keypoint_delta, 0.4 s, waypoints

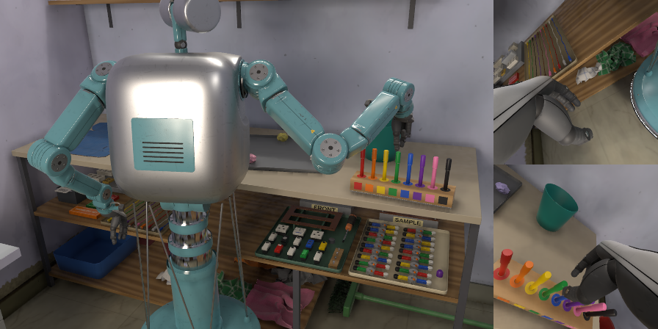R 468 520 1386, -2 100 -1, 62 2 79, 12, tips 15 28 124, 15 66 125, 6 43 71. L -516 892 1494, -5 97 -25, -19 -26 -95, 46, tips 15 -16 124, 21 -77 125, 4 -77 125. Base. Camera 1456, -1 38 93, 100 4 0

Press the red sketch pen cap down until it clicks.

R500493500497500496503500503t501500500i500499500m500500503 L500500500499499496501501504t500500500i500500500m500500500
